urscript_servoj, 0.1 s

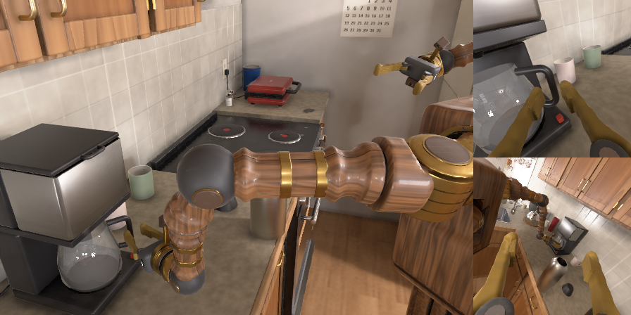R joints 139 48 38 115 36 -54 51, 384 -71 439, -18 98 -7, 95 19 25, 100. L joints 107 65 5 91 133 -69 -8, 496 598 119, 96 27 -5, 27 -96 1, 26. Torso joints 571. Camera -250 702 657, 81 -40 -43, -45 -89 -1
servoj([2.4255, 0.8370, 0.6676, 2.0023, 0.6218, -0.9416, 0.8919]) # right
rq_move(0) # right
servoj([1.8602, 1.1352, 0.0826, 1.5863, 2.3170, -1.2051, -0.1413]) # left
rq_move(189) # left
set_torso([0.571])

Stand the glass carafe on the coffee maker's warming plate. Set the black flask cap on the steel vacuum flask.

servoj([2.4256, 0.8370, 0.6673, 2.0021, 0.6220, -0.9408, 0.8920]) # right
servoj([1.8805, 1.1566, 0.0626, 1.6154, 2.2974, -1.2203, -0.1549]) # left
